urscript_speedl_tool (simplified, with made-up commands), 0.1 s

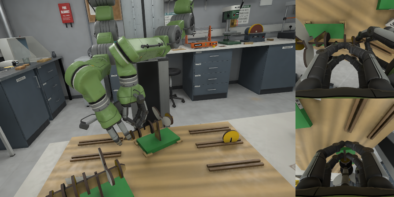R -113 352 492, 30 94 15, -42 -1 91, 0, tips 19 -6 146, 18 7 146, -18 9 147, -18 -9 148. L -70 314 533, 3 100 3, -89 4 -46, 0, tips 19 5 146, 18 -7 146, -18 -5 146, -18 6 146. Base. Camera 442, -3 39 92, 100 8 0

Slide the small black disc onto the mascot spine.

right: speedl(in_tool([0.000, 0.000, 0.000, 0.00, 0.00, 0.00]), a=5)
right: rq_move(255)
right: set_thumb([0.000, 0.000, 0.000])
right: set_index([0.000, 0.000, 0.000])
right: set_middle([0.000, 0.000, 0.000])
right: set_ring([0.000, 0.000, 0.000])
left: speedl(in_tool([0.000, 0.003, 0.002, 0.00, 0.00, 0.00]), a=5)
left: rq_move(254)
left: set_thumb([0.000, 0.000, 0.000])
left: set_index([0.000, 0.000, 0.000])
left: set_middle([0.000, 0.000, 0.000])
left: set_ring([0.000, 0.000, 0.000])
set_base([0.000, 0.000, 0.00])
